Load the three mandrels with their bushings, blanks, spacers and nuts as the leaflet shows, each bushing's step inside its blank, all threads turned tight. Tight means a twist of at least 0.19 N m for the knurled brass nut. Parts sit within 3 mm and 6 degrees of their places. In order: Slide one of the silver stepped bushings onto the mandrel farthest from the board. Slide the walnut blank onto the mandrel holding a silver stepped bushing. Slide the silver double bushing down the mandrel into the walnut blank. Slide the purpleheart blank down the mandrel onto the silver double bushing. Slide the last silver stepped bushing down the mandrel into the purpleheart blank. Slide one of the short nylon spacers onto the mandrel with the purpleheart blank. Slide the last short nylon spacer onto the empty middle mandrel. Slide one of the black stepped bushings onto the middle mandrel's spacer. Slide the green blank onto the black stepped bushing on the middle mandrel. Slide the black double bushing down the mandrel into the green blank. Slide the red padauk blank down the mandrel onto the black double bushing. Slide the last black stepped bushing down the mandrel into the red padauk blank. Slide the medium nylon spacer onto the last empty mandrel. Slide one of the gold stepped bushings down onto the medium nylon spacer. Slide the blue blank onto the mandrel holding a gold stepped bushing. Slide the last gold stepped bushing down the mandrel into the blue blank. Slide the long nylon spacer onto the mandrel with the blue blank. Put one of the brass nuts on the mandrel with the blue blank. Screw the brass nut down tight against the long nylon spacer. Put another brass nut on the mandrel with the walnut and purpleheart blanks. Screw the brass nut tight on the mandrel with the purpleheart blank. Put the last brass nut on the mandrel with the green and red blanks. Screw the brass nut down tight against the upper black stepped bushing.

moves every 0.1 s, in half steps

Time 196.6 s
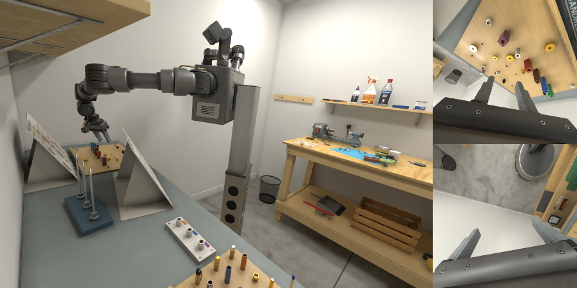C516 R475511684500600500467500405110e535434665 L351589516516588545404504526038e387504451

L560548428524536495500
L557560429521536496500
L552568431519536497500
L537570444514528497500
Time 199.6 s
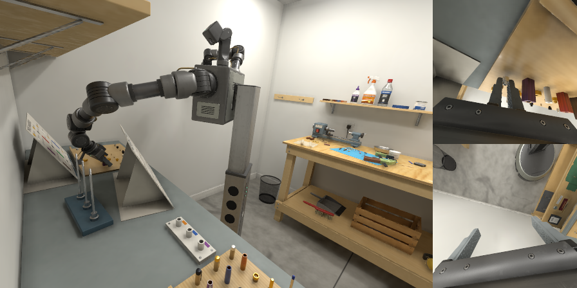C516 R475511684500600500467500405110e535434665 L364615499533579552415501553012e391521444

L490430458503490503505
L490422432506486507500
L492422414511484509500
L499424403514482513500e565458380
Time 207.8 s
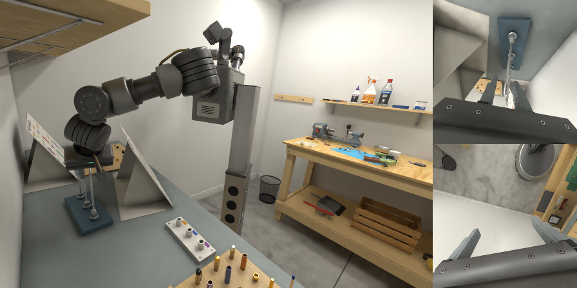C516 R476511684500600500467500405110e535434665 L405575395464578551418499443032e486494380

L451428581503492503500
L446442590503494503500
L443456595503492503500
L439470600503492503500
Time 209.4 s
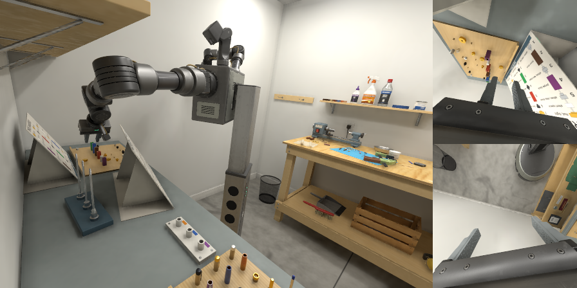C516 R475511684500600500467500405110e535434665 L359575472453575546428497431032e431502392

L445544596499500497500e394510574
L445542596e401516581
L447546597499502497500
L448546595499502497500
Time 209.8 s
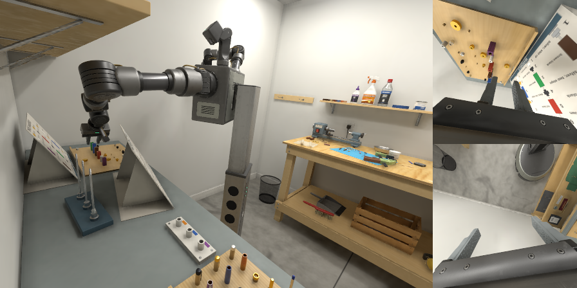C516 R475511684500600500467500405110e535434665 L349584491455576546427498432032e412505407

L446546594497502497500
L448546595
L447546597499502497500
L447546597499502497500e445530605
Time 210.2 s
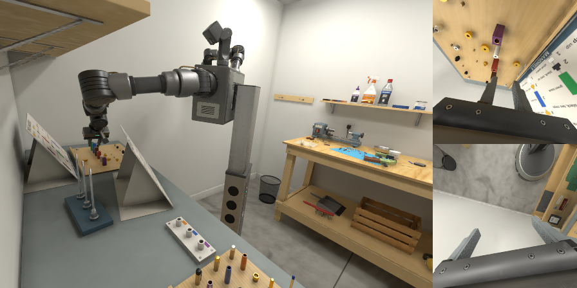C516 R475511684500600500467500405110e535434665 L340592508457578546426499432032e398511426

L447542597e452528610
L449540596499500497500e460528611
L449536598e467528616
L453526588
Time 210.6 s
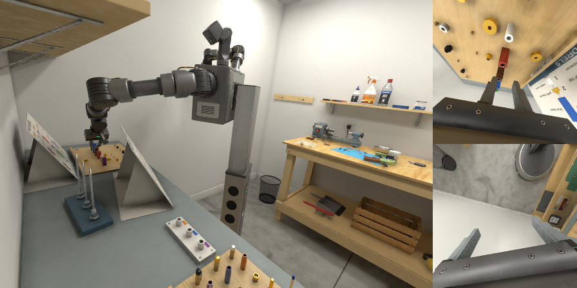C516 R475511684500600500467500405110e535434665 L328601529459579546426500433032e389517449

L462516573
L473506547
L486502522
L495500507
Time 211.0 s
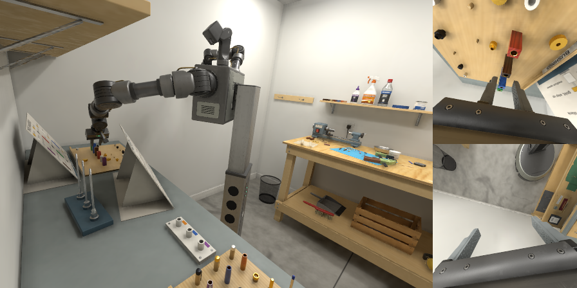C516 R475511685500600500467500405110e535434665 L323602538459579546426500433032e387519462

hold
hold
hold
L499522502
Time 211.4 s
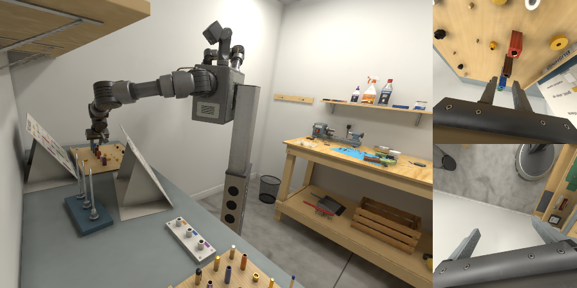C516 R475511684500600500467500405110e535434665 L323602538458579546426500433032e387520462

L499542502
L500550500
L498536499
L500520500
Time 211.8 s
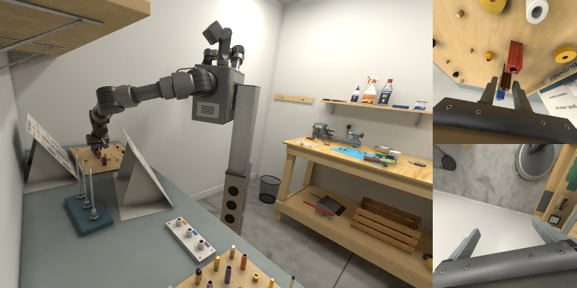C516 R475511684500600500467500405110e535434665 L323611538459579546426500433032e388525465

hold
hold
L503500499500500500481
L501500498
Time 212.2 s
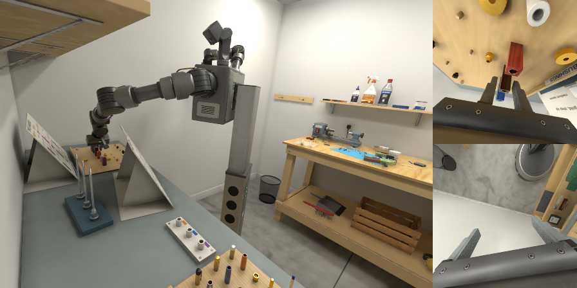C516 R475511684500600500467500405110e535434665 L323611538459579546426500433032e388526465

hold
hold
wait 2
L500496500500500500494
L500480500
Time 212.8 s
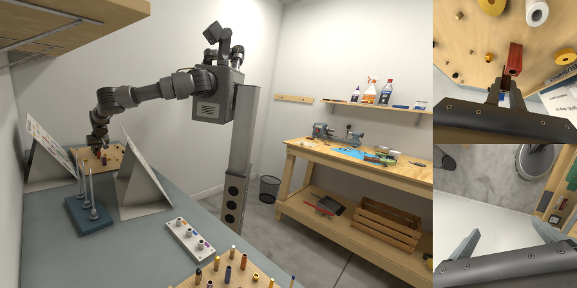C516 R475511684500600500467500405110e535434665 L323611538459579546426500433018e388526465

L498462495
L492450473e496462463
L487448444501498503500e498460445
L494454414503498508500e508464412
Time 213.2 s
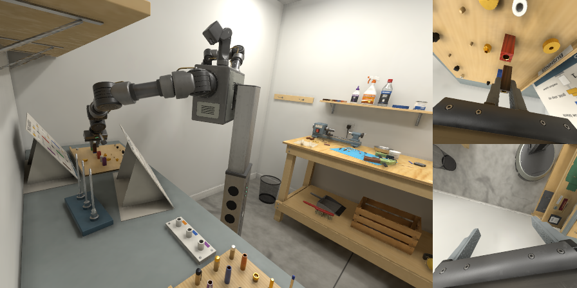C516 R475511684500600500467500405110e535434665 L322604535458579545426500433018e387520459

L506460396504500511500
L520462389507500514500
L530462391508500517500
L541462396509500519500
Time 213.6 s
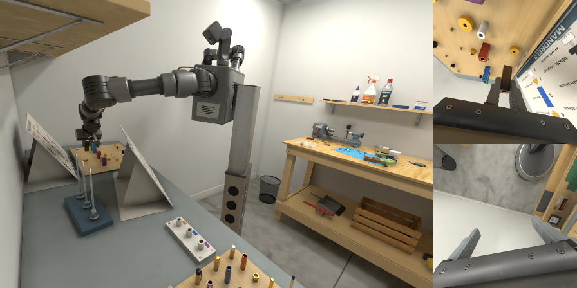C516 R475511684500600500467500405110e535434665 L325595513451573548427495432018e394515435

L548460401508500521500
L551458402510500522500
L555458404510500522500e582486392
L559460406510500522500e584478402
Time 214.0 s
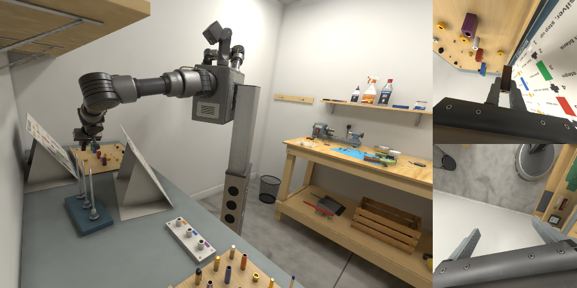C516 R475511684500600500467500405110e535434665 L335587493441562552428489431018e408513412

L562460407509500519500e589480410
L564460408506500516500e593478418
L566460409505500513500
L567460411505500509500
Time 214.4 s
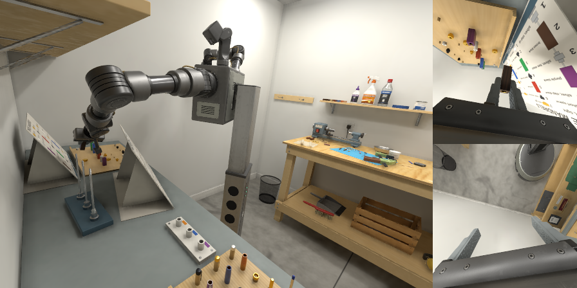C516 R475511684500600500467500405110e535434665 L347578475434552554430484430018e426508396

L570462410
L570462410501498498500
L572464409500498496500
L574466410498498490500
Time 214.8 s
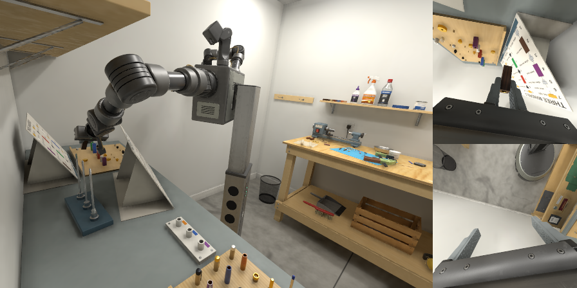C516 R475511684500600500467500405110e535434665 L359572460433551554431484429018e447501385

L576468411495498487500
L576470411495498482500e610464478
L577472409494498480500
L574474410493498477500
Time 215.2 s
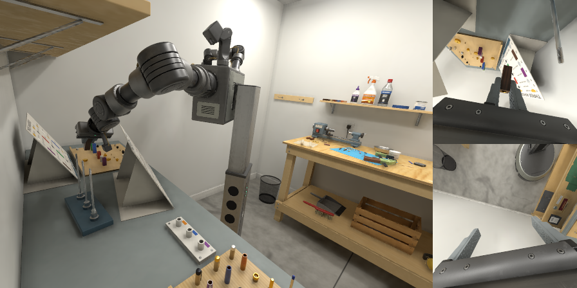C516 R475511684500600500467500405110e535434665 L374566442437558551431488429018e469493380

L576476407491498476500
L577476405491498476500
L575478404493496477500
L571482402492496479500e561458511
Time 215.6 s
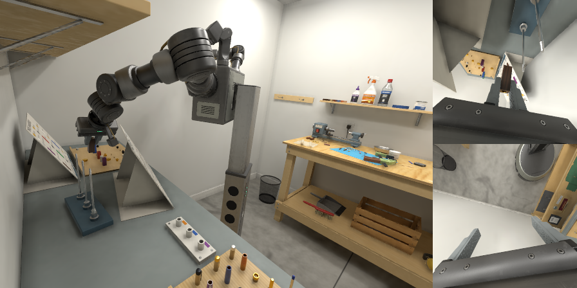C516 R475511684500600500467500405110e535434665 L391560422447571546431495428018e485483381

L568488399493498482500
L563494396496498485500
L554500397497498488500
L539510410
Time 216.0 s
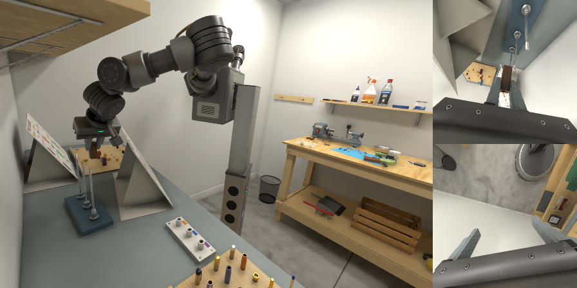C516 R476511684500600500467500405110e535434665 L403558402454578543432500427018e494477383

L522514429
L509512458
L503506479
hold
